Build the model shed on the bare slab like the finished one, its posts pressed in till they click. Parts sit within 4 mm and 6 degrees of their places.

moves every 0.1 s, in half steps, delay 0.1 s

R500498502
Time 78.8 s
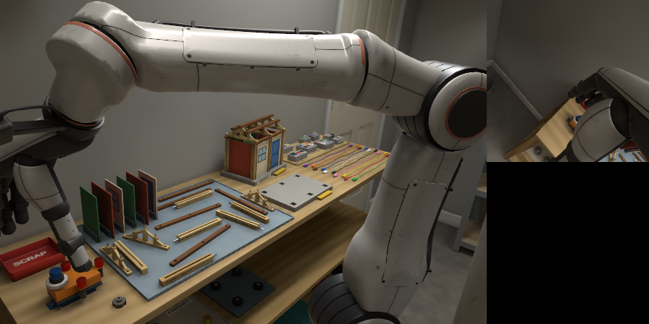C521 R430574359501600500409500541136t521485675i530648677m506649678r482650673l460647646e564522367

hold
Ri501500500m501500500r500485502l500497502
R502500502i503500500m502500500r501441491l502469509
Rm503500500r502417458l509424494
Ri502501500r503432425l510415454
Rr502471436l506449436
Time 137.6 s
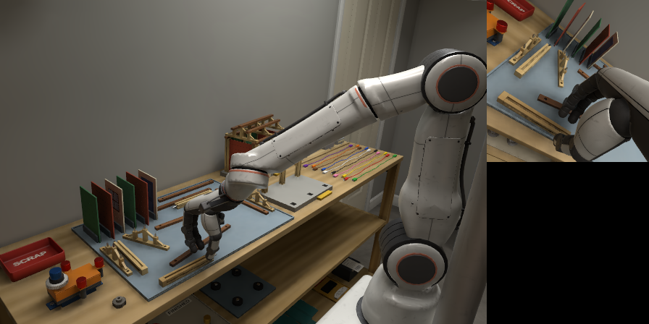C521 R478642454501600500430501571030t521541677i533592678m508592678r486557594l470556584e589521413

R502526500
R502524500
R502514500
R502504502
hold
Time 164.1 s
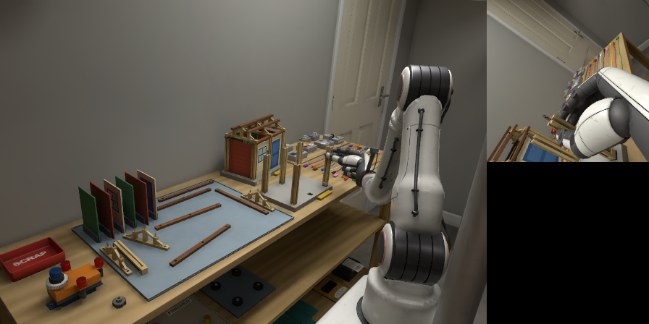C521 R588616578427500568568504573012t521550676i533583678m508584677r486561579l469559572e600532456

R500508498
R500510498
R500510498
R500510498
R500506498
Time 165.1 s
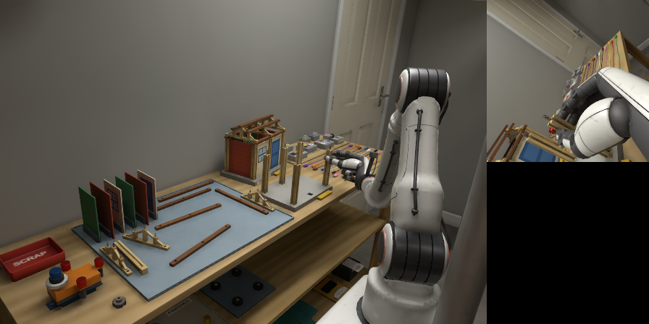C521 R588619578427500568568504573012t521550676i533583678m508584677r486561579l469559572e601533458

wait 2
Rt501513496i499492497m500493497
Rt500501500i500499500m500499500
Rt500499500i500501500m500501500
Rt500499500i500502500m500502500
Rt500499500i500502500m500502500
Rt500498500i500503500m500503500
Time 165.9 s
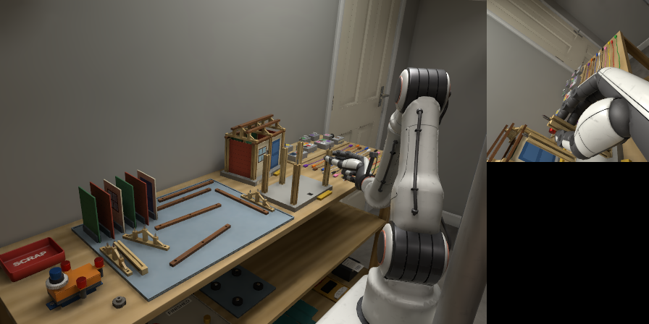C521 R588619578427500568568504573018t521547676i534586678m508587678r486561579l469559572e601533458

Rt500495500i500506500m500505500r500499502l500499502
Rm500504500r500497509l501497508
Rr500499507l501498505
Rr500499504l501497505
R500496498t500499500r500500503l501498504
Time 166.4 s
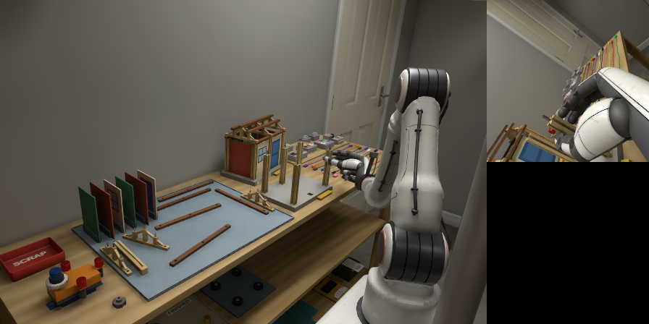C521 R588619578427500568568504573027t521543676i534591678m508591678r486559587l469556578e601533458

R503492495l501498504
R509478491502500500500r500500503
R518454485504500499500r499500503l500500502
R513422494512498496500
R499388518521494493500r500499502l500501502
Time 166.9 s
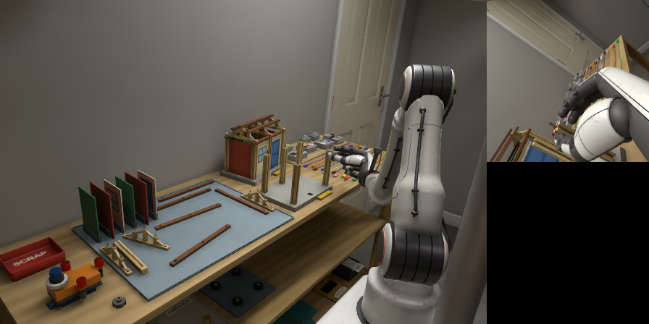C521 R591609576427498568568500573028t521542676i534591678m508591678r486558592l469554583e601530451

R481360535531490491500r500499502
R467336536539488490500
R462324526541488489500
R456318513542488487500
R447318500542488485500
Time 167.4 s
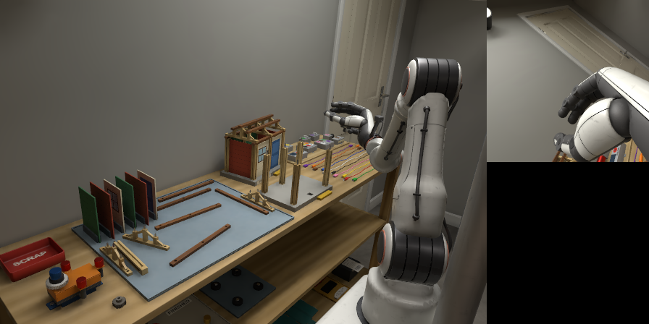C521 R583565584419486557558468575028t521542676i534591678m508591678r486557593l469555585e598526444

R440318490544486485500
R434324478544486485500
R427326465544486483500
R421332450544486483500
R417344438543486481500
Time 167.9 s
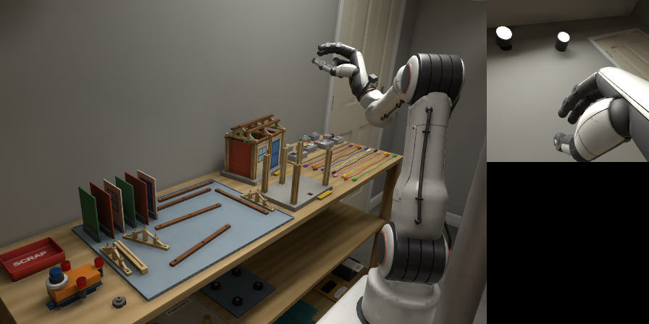C521 R563517576410482539540432561028t521542676i534591678m508591678r486557593l469555585e595524437

R410352430545486479500
R404358418547486478500
R398372407547486476500
R392384396548486474500
R382400387552486471500
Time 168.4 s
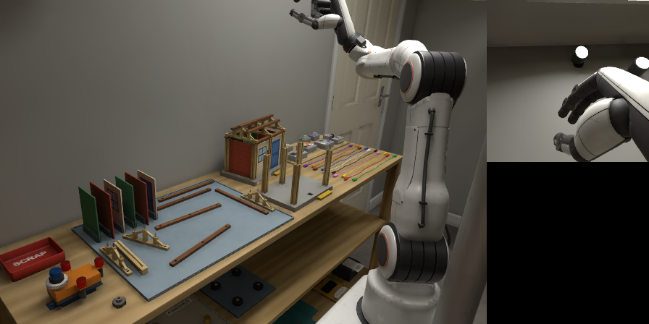C521 R535481553402493521513405529028t521542676i534591678m508591678r486557593l469555585e592523432

R373420381556484469500
R365446380557484466500
R358478383559484462500
R353516394558484460500
R350554411556482459500
